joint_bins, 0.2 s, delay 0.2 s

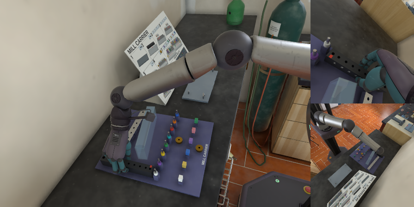R joints -14 78 10 36 31 63 -94, 671 308 34, 0 1 -100, -9 100 1, 21, tips 15 29 124, 23 65 125, 6 65 124, -10 40 63, -21 39 57. Torso joints 746. Base. Camera 339 593 673, 38 -63 -68, -90 -41 -13

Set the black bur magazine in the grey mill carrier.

128 121 128 131 127 131 131 17 128 128 128 128 128 128 128 128 128 128 128 126 128 128 127 128 128 128 128
